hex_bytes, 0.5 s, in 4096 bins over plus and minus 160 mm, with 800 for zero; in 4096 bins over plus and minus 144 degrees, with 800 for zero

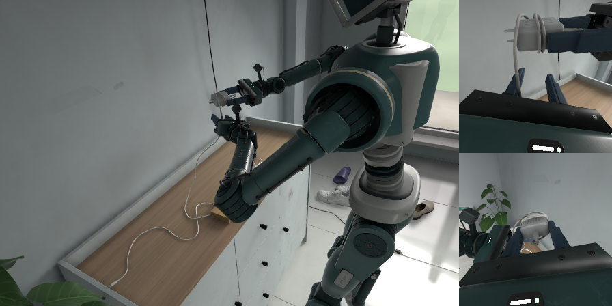R -45 417 1112, -89 0 -45, -43 -29 86, 50. L -72 487 1098, -43 -1 90, 86 30 41, 44. Base. Camera 809, -4 50 86, 100 8 0

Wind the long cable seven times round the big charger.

800800800800800800A288C476746B7CE83E5A89AA800800800
